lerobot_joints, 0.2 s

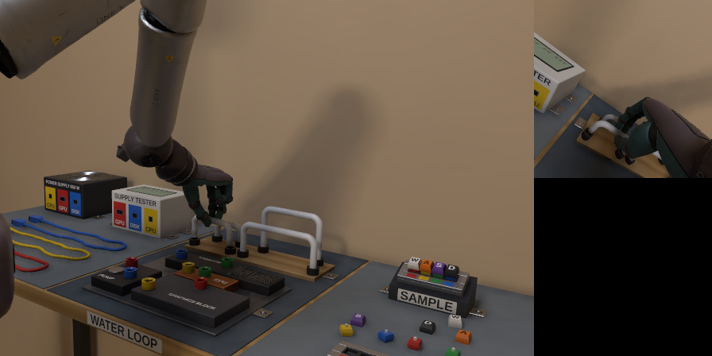R joints 6 56 42 108 32 -44 -51, 590 246 75, 32 8 -94, 91 24 33, 8, tips 15 35 124, 24 58 125, 7 58 125, -10 42 58, -22 41 53. Torso joints 690. Camera 20 -558 328, 65 74 -17, 75 -66 4
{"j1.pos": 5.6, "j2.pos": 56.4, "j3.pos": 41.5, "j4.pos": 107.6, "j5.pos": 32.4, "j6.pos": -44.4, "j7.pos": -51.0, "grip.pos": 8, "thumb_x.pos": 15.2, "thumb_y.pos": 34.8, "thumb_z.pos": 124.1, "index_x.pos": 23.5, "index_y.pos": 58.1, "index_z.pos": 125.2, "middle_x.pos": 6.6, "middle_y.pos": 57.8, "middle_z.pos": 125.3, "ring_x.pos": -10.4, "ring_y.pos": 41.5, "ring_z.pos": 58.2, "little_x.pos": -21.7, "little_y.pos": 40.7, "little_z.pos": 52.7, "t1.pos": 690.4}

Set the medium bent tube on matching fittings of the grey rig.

{"j1.pos": 2.3, "j2.pos": 53.1, "j3.pos": 41.8, "j4.pos": 109.4, "j5.pos": 43.4, "j6.pos": -51.5, "j7.pos": -50.3, "grip.pos": 0, "thumb_x.pos": 15.4, "thumb_y.pos": 41.1, "thumb_z.pos": 122.4, "index_x.pos": 23.3, "index_y.pos": 54.8, "index_z.pos": 124.4, "middle_x.pos": 5.8, "middle_y.pos": 54.2, "middle_z.pos": 123.7, "ring_x.pos": -10.6, "ring_y.pos": 41.7, "ring_z.pos": 57.9, "little_x.pos": -21.4, "little_y.pos": 40.6, "little_z.pos": 52.6, "t1.pos": 690.4}
